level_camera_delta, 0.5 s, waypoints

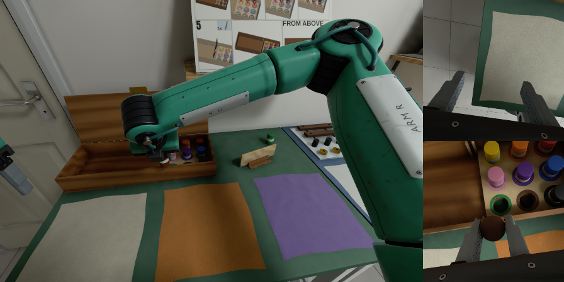R -146 337 389, -8 86 50, 99 0 16, 30. L -424 283 218, 1 100 0, 99 -1 15, 76. Base. Head -12 36. Camera 462, 0 59 81, 100 0 0

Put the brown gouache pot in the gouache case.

R556523552500500500470 L500500500 B500500500 E501500
